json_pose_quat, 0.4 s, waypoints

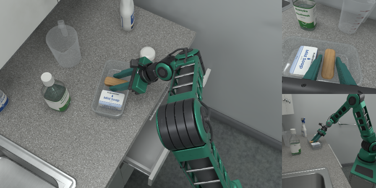R 813 176 945, 36 63 -69, 87 -49 1, 45. Camera 219 240 2054, 42 -12 -90, -27 -96 0
{"arm": {"position": [0.813, 0.176, 0.945], "rotation": [0.196, -0.793, -0.466, -0.339], "gripper": 0.045}}

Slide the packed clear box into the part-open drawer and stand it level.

{"arm": {"position": [0.826, 0.166, 1.011], "rotation": [0.229, -0.790, -0.460, -0.334], "gripper": 0.019}}
